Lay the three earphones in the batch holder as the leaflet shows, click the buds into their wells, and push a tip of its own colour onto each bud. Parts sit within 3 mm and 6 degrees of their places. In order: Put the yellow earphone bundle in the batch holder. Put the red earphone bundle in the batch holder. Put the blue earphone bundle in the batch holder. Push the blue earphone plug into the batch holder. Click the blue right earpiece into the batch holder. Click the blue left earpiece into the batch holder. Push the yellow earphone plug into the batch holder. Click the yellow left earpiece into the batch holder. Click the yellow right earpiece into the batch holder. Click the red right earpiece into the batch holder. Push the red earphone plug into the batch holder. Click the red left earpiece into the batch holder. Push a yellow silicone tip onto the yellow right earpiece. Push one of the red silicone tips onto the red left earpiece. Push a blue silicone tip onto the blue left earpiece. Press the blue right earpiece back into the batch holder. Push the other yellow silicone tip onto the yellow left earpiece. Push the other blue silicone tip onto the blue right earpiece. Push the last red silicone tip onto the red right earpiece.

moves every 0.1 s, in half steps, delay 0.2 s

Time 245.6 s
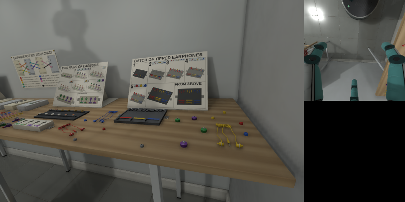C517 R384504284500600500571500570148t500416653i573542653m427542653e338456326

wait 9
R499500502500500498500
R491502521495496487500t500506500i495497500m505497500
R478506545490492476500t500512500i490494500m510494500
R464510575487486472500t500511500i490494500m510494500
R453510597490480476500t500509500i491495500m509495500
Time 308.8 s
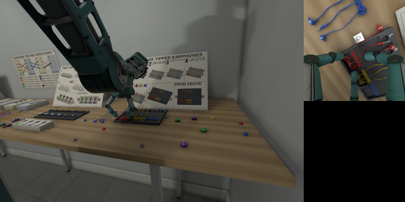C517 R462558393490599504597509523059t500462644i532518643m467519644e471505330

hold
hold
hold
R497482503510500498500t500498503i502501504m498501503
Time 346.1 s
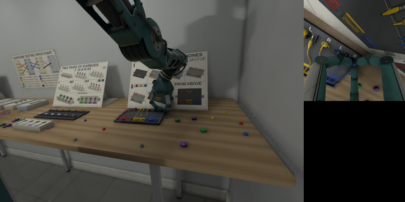C517 R508560401500600501597500477015t500484636i514508636m487508636e493489341

R500498500
R500490500
R500484500
R500488498
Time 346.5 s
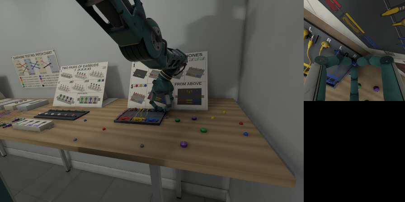C517 R508560402500600501597500477016t500484637i514508636m486508636e493489341

R500496498
hold
hold
R501484496500502500500t500505500i496498500m504498500
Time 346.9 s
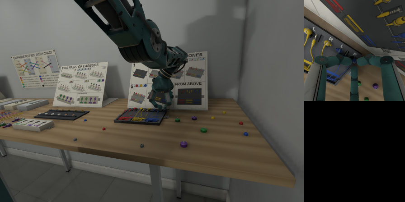C517 R508558401500600501597500477016t500484637i514508636m486508636e493490340

R502472491500504500500t500502499i497499499m502499499
R504476484498508500500t500502500i499499500m501499500
R507488480498508500500i499500500m501500500
Rt500503499i497498498m503498498
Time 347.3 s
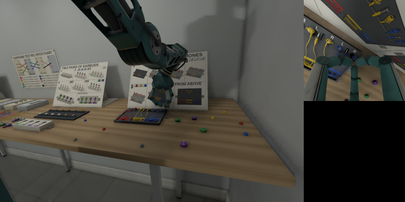C517 R509554400500600501597500475010t500486636i512507636m488507636e492491339

Rt500500499i499500500m500500501
R500500500t500502499i497499499m502499499
Rt500501501i500500501m500500501
Rt500501500i499499499m501499499
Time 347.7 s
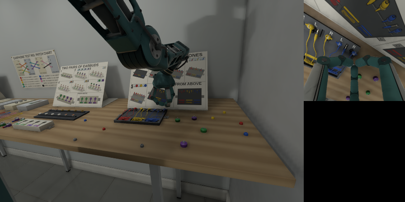C517 R510553398500600500596500472008t500488635i510506635m489506636e492493337

Rt500502500i498499499m503498499
Rt500500501i500500501m500500501
Rt500500501
R499502502500502502500
R493510514505504511500
R489518523507506519500
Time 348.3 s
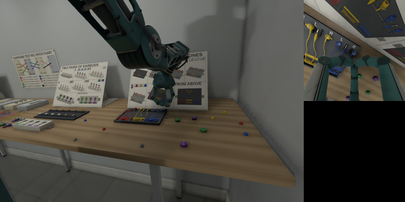C517 R509554398500600500596500472005t500489637i509505636m490506636e492493337

R493522520506506515500
R496524509502504508500
R498518500
R500510500
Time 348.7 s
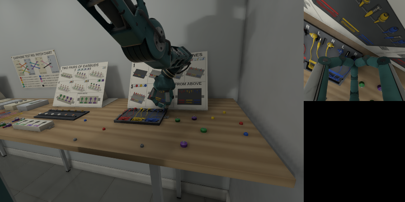C517 R508557402490599503594510469005t500489637i509505636m490506636e495490339

R496510499
R494508501
R490508502i501501502
R488508503
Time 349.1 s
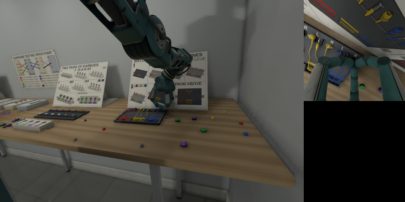C517 R507558402490599504594511469006t500489637i509505635m490506636e496488340

R488508501
R489510499m500500502
R492506502
R492504502
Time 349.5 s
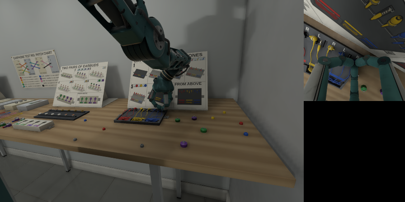C517 R506559403490599504594511469006t500489637i510506637m490506636e495489340

R490504502
R488506503
R488508503i499499500
R488510503m501499500
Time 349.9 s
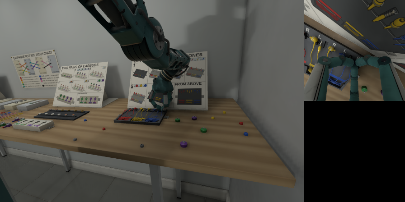C517 R505559403490599504594511468007t500489637i511506637m490506637e494489340

Ri498499500
R490510501m502499500
hold
Ri498499500m503498500
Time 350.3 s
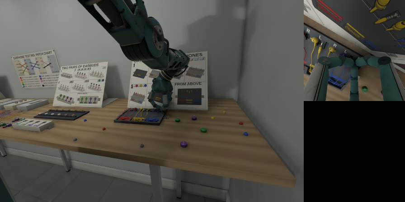C517 R505559403490599504594510468008t500489637i511506637m489507636e494489341

Ri497498500
hold
R490506501t500497500i499500500m501500500
R493484496497498497500i500500499
R498464490496498493500
R512464482497500486500i501501500m499501500
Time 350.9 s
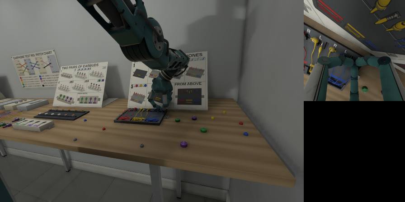C517 R505559403490599504594510468009t500488637i511506637m489506636e494489340

R518480475496500485500
R514494482
R508498492497500497500
hold
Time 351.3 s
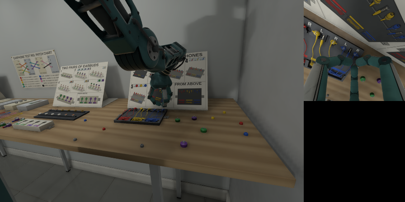C517 R506553399499600501595501469011t500486637i512507636m488507636e491494337

R500500502
hold
hold
hold
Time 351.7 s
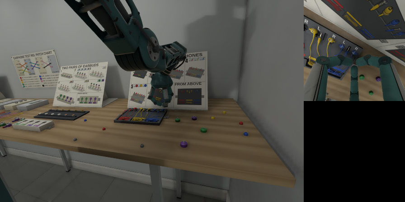C517 R507553399500600500595500469011t500486637i512507637m488507636e491494336

hold
hold
hold
hold
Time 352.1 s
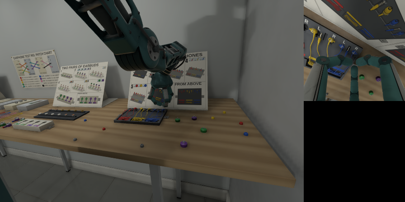C517 R507553399500600500595500469011t500486637i512507637m488507636e491494336

hold
hold
hold
hold
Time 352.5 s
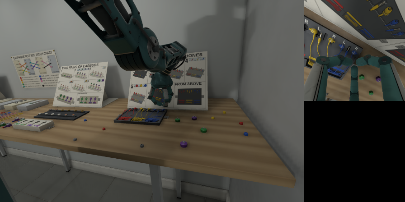C517 R507553399500600500595500469011t500486637i512507637m488507636e491494336

hold
R497510513500478500500t500497500i503502500m497502500
R493520522500460500500t500496500i504502500
R493526520500466500500
